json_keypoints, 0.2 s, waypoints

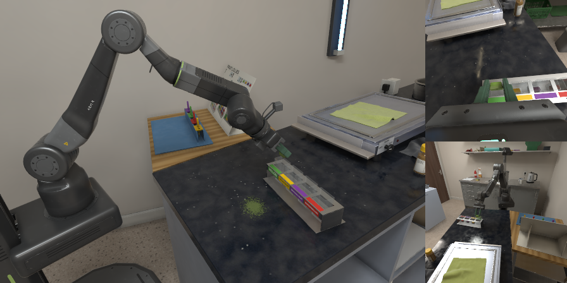R 650 -407 927, 63 -24 -74, -35 -94 0, 29. Base. Camera 4 -862 1366, 55 70 -45, 76 -64 -8
{"arm": {"points": [574.6, -379.2, 1016.6, 658.2, -384.8, 927.3, 641.0, -430.2, 927.2]}, "base": [0.0, 0.0, 0.000]}

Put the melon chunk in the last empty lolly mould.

{"arm": {"points": [575.2, -377.1, 1016.4, 658.3, -384.2, 927.1, 642.2, -426.6, 927.0]}}
